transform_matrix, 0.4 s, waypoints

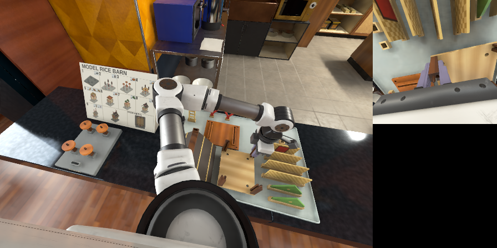R 577 -244 76, 1 -1 -100, -99 12 -1, 18. Base. Head 8 52. Camera 245 10 651, 61 9 -79, 14 -99 0
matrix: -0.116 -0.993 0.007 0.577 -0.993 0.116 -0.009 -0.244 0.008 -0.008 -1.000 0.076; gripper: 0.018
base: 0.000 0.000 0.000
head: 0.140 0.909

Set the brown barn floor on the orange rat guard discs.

matrix: -0.116 -0.993 0.006 0.577 -0.993 0.116 0.000 -0.239 0.000 -0.006 -1.000 0.199; gripper: 0.000
